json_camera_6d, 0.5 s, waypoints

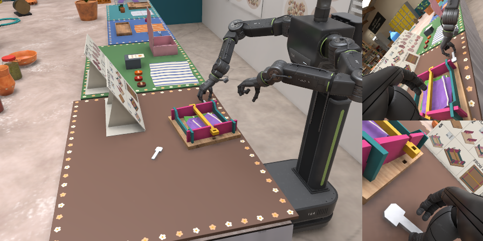R 140 -121 1766, 2 86 52, -95 18 -27, 28, tips 13 19 105, 20 60 105, 5 60 105, -8 34 55, -17 33 50. L 292 -106 1354, -11 78 62, 73 49 -48, 50, tips 13 -8 104, 20 -70 105, 5 -71 105, -8 -33 56, -18 -33 50. Base. Camera 851, -2 -85 -52
{"right": {"position": [0.140, -0.121, 1.766], "rotation": [0.325, 0.483, -0.813, -0.946, 0.183, -0.269], "gripper": 0.028, "thumb": [0.013, 0.019, 0.105], "index": [0.020, 0.060, 0.105], "middle": [0.005, 0.060, 0.105], "ring": [-0.008, 0.034, 0.055], "little": [-0.017, 0.033, 0.050]}, "left": {"position": [0.292, -0.106, 1.354], "rotation": [0.679, -0.394, 0.619, 0.725, 0.489, -0.485], "gripper": 0.050, "thumb": [0.013, -0.008, 0.104], "index": [0.020, -0.070, 0.105], "middle": [0.005, -0.071, 0.105], "ring": [-0.008, -0.033, 0.056], "little": [-0.018, -0.033, 0.050]}, "base": [0.000, 0.000, 0.000]}

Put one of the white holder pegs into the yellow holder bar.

{"right": {"position": [0.140, -0.101, 1.778], "rotation": [0.317, 0.491, -0.812, -0.949, 0.174, -0.265], "gripper": 0.026, "thumb": [0.012, 0.020, 0.105], "index": [0.020, 0.058, 0.105], "middle": [0.005, 0.058, 0.105], "ring": [-0.008, 0.034, 0.056], "little": [-0.018, 0.033, 0.050]}, "left": {"position": [0.292, -0.106, 1.354], "rotation": [0.679, -0.395, 0.618, 0.726, 0.488, -0.485], "gripper": 0.050, "thumb": [0.013, -0.008, 0.104], "index": [0.020, -0.070, 0.105], "middle": [0.005, -0.070, 0.105], "ring": [-0.008, -0.033, 0.056], "little": [-0.017, -0.033, 0.049]}, "base": [0.000, 0.000, 0.000]}
